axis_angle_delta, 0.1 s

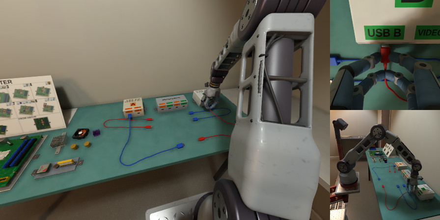R 841 -257 39, -3 0 -100, 3 -100 0, 10, tips 19 -12 145, 18 14 145, -18 5 143, -18 -5 143. Base. Head -13 40. Camera 319 170 514, 75 -18 -64, -23 -97 0

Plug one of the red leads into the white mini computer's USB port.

position: 0.5 0.0 0.0; gripper: 0.0; thumb: 0.0 3.3 -2.1; index: 0.0 -4.6 -3.4; middle: 0.0 -3.7 -3.0; ring: 0.0 3.7 -3.0
base: 0.0 0.0 0.0
head: 0.1 -0.1
